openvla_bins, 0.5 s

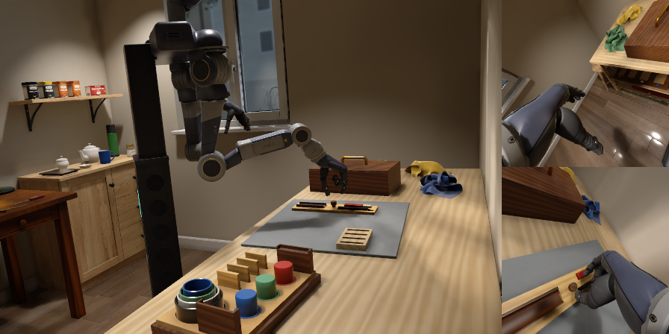R 284 82 1413, 8 98 18, 98 -11 15, 20, tips 15 23 125, 15 71 125, 6 43 74, -10 40 66, -21 39 60. L -62 -171 1908, 8 98 18, -84 17 -52, 96, tips 15 12 123, 21 -106 124, 4 -106 125, -13 -107 122, -28 -104 102. Base. Camera 432, -9 -98 -18

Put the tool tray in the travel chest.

125 135 132 125 101 123 52 128 128 128 128 128 128 128 128 128 128 128 128 128 128 128 128 128 128 128 128 128 255 128 128 128 128 128 128 128 128 128 128 128 128 128 128 128 128 128 128
